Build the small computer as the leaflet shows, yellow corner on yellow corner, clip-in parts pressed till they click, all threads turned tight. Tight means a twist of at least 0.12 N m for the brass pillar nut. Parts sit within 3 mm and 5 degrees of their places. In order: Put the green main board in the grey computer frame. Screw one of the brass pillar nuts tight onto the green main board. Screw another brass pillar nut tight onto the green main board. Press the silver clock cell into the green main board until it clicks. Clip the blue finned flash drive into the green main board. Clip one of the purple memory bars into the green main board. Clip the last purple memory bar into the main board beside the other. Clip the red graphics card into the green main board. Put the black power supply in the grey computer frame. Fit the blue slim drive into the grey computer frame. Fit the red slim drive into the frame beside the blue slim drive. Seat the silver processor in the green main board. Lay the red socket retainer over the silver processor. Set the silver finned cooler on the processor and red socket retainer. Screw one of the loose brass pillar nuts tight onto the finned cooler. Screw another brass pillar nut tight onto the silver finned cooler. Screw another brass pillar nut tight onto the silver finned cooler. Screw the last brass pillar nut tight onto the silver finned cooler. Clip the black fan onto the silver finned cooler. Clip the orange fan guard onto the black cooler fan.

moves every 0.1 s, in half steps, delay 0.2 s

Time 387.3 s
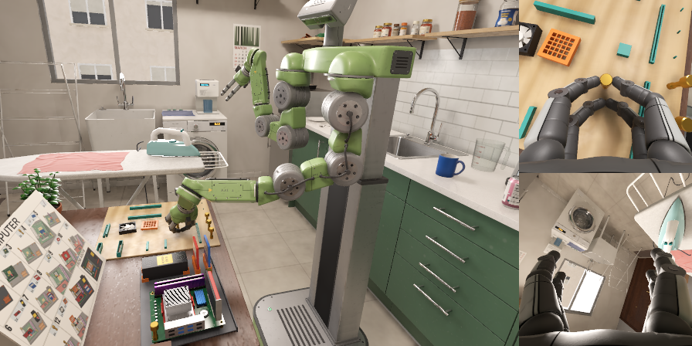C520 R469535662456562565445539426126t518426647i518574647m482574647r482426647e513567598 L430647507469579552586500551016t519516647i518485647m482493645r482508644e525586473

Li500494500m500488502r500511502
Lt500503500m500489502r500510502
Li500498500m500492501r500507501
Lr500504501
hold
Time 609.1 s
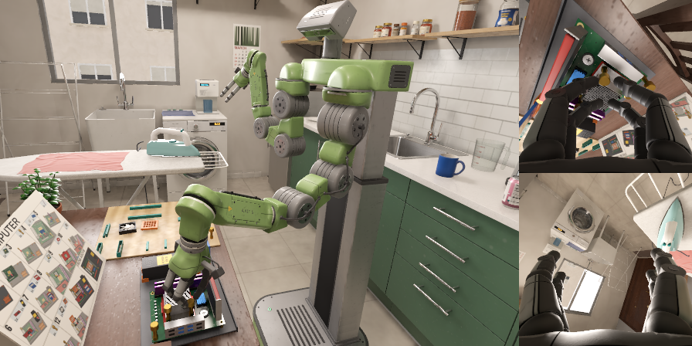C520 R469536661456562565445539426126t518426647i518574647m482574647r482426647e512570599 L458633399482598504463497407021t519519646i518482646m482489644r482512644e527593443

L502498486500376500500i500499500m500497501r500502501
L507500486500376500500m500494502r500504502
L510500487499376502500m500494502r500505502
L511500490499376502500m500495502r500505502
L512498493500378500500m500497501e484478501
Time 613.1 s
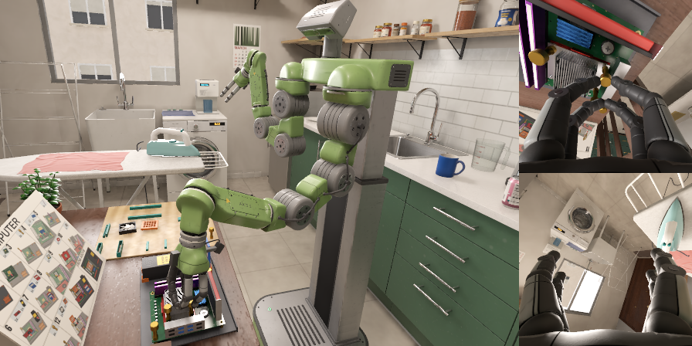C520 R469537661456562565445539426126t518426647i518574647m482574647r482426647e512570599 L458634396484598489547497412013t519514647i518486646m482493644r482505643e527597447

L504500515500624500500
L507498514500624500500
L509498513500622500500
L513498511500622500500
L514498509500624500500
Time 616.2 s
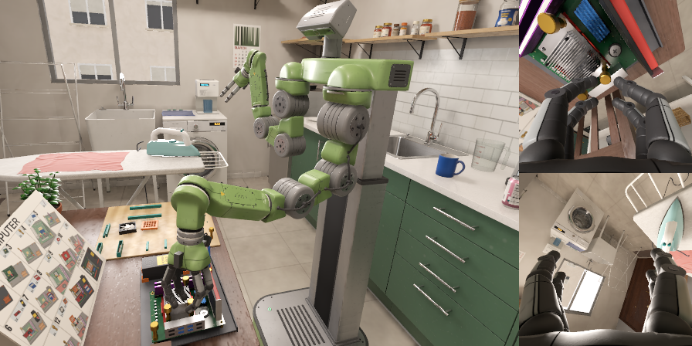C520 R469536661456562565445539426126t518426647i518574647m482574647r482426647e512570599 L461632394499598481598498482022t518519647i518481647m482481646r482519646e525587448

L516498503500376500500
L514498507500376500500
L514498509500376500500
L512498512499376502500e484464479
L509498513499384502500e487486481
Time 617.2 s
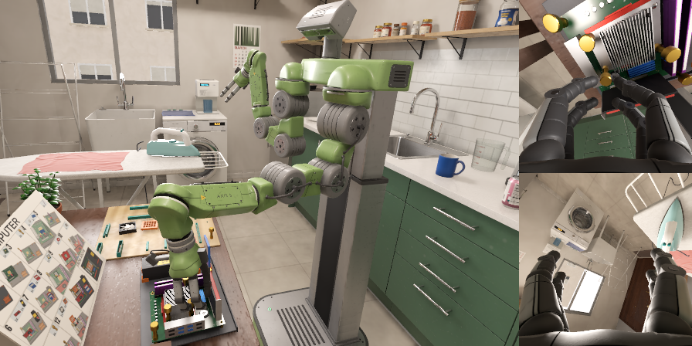C520 R469536661456562565445539426126t518426647i518574647m482574647r482426647e512570599 L466634397520598501509497600022t518519647i518481647m482481646r482519646e517574441

hold
L503500499t500494500i500506500m500505500r500495500
L503500499500502500500
Lt500494500
L503500499500504500500t500499499i500501499m500505500r500495500
Lt500496498i500504498m500502499r500498499
L501500498500510500500t500493497i500510496m500506497r500494497
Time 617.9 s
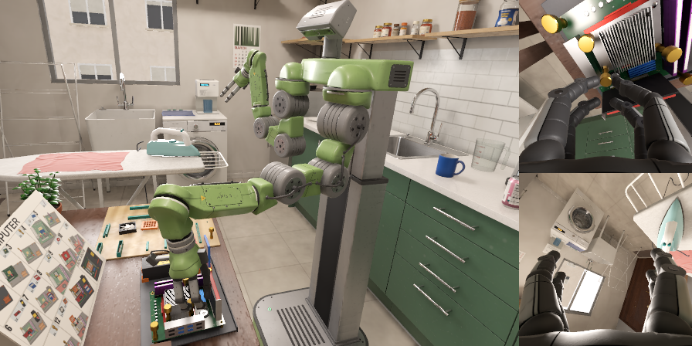C520 R469537661456562565445539426126t518426647i518574647m482574647r482426647e512570599 L466634397520598500510497599015t518515648i518484647m482486646r482514646e517575441

L499500493500550500500t500489496i500514495m500510495r500490495
L496498489500594500500t500488496i500515495m500510496r500490496
L494498488500618500500
Re499500497 L492498489500624500500e516556519
L489500490500624500500i500514494
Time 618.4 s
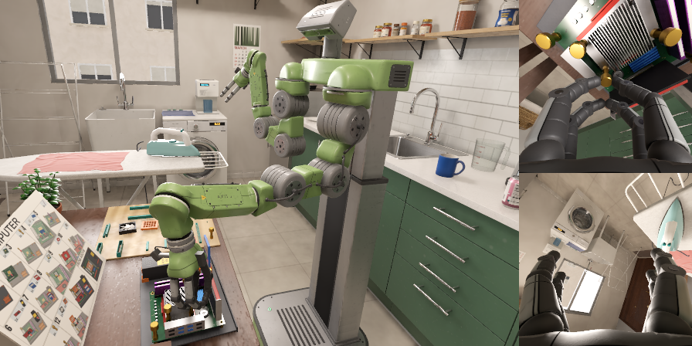C520 R469536661456562565445539426126t518426647i518574647m482574647r482426647e512570599 L466634396518598492553497585013t518514647i518486647m482494643r482506643e519581444

L487500494500624500500m500504498
L487500498500624500500
L487500500500624500500
L487500505500624500500
L489500508500624500500
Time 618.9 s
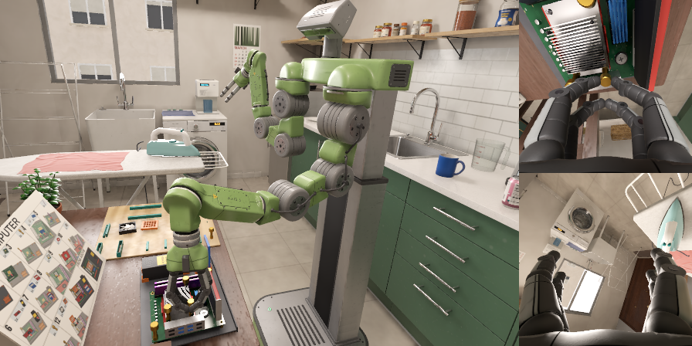C520 R469537661456562565445539426126t518426647i518574647m482574647r482426647e512570599 L462634394501598480599497490012t518514647i518486647m482494643r482506643e524592447

L491498509500624500500e513522495
Re497502501 L494498513500624500500e507520490
L496500513500622500500
L499498515500622500500
L504498515500624500500
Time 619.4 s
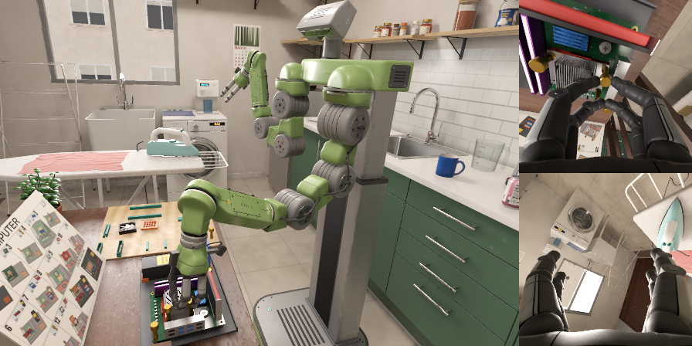C520 R469536661456562565445539426126t518426647i518574647m482574647r482426647e512570599 L458634396483598490536497407012t518514647i518486647m482494643r482506643e527598446

L507500514500624500500
L509500513501624498500
L512498512501622498500
L514498509500622500500
L515498505500622500500e479474483
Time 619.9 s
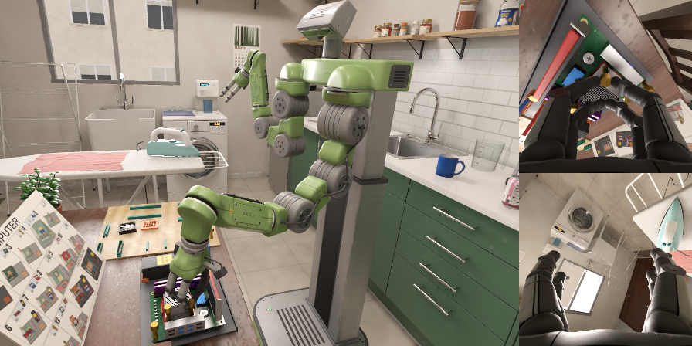C520 R469536661456562565445539426126t518426647i518574647m482574647r482426647e512570599 L459634401484598511433497426012t518514647i518486647m482494643r482506643e524595441

L519498502500624500500e476472484
L518498500500616500500e477478489
L512498499500574500500e484490492
L505498498500528500500e493496497
hold
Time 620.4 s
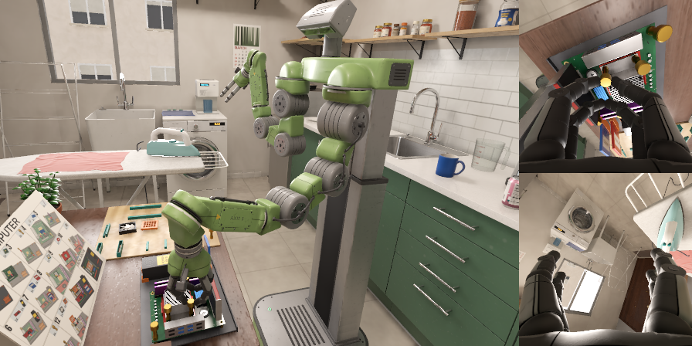C520 R469537661456562565445539426126t518426647i518574647m482574647r482426647e512570599 L463634402502598519402497522012t518514647i518486647m482494643r482506643e520590438

hold
L503494499t500492497i500511496m500503499r500497499
L502488501500490500500t500497499i500504499m500501500r500499500
L496488500500448500500t500501500i500499500m500499500r500501500
L491492500499404502500i500499500m500499500r500501500
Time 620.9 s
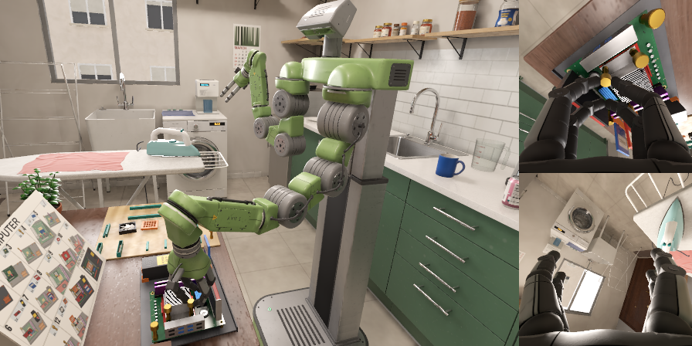C520 R469537661456562565445539426126t518426647i518574647m482574647r482426647e512570599 L463634402503598519403498526013t518514647i518486647m482493643r482506643e520590438

L489496499499380502500t500502500i500498500m500498500r500502500
L487500498500376500500t500503500i500497500m500497500r500503500
L487500494500376500500t500505500i500496500m500495501r500506501
L489500490500378500500t500503500m500493502r500508502
L493498488500378500500t500501499i500499500m500493502r500508502
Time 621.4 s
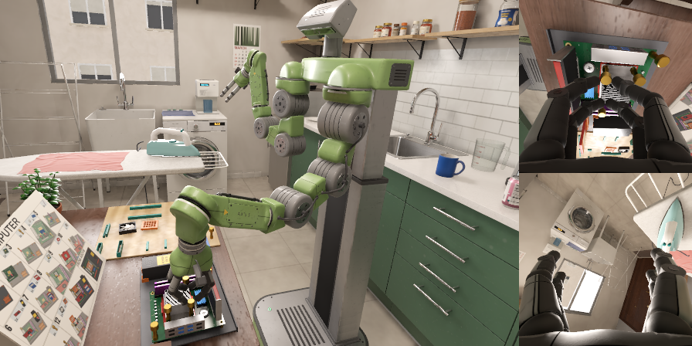C520 R469536661456562565445539426126t518426647i518574647m482574647r482426647e512570599 L460632401487598514420497440019t518517647i518483647m482491644r482509644e525592441

L496498485500376500500m500494502
L501498485499376502500m500496501r500504501
L502500486499376502500m500497501
L506500487500378500500
L509500486500378500500
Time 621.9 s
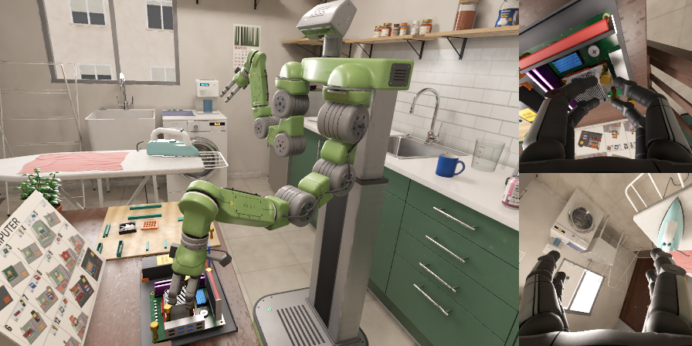C520 R469536661456562565445539426126t518426647i518574647m482574647r482426647e512570599 L458632397482598494517497402022t518519647i518481647m482482646r482518646e528593447

L512500488500376500500
L515498492500376500500
L516498494500376500500e478478496
L516498499498376499500
L515498501498376499500
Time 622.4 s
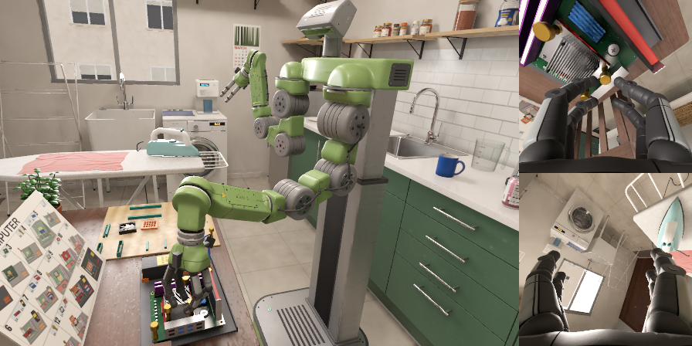C520 R469537661456562565445539426126t518426647i518574647m482574647r482426647e512570599 L461633394495598482592497460022t518519646i518481647m482481647r482519646e526589448

L516498503499376502500
L516500508499376502500
L515498510500376500500
L510498511500376500500e482462478
L507500512500384500500e486482478
